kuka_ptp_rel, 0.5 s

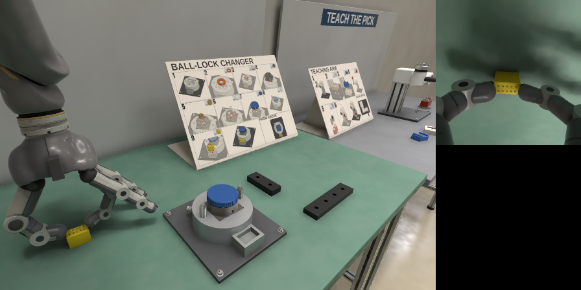R joints -45 61 -40 86 26 68 65, 608 201 26, -14 1 -99, -6 -100 0, 26, tips 0 -27 158, 30 121 160, 0 22 159, -30 121 160. Torso joints 783. Base. Camera 213 205 337, 71 -56 -43, -62 -79 1

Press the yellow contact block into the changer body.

PTP_REL {A1 -0.76, A2 -2.95, A3 -1.10, A4 1.20, A5 -2.27, A6 1.95, A7 -0.12}
GRIP(11.2)
SET_thumb({thumb_x 0.0, thumb_y 2.6, thumb_z -1.5})
SET_index({index_x 0.0, index_y -11.8, index_z 7.7})
SET_middle({middle_x 0.0, middle_y -2.0, middle_z -1.3})
SET_ring({ring_x 0.0, ring_y -11.2, ring_z 7.4})
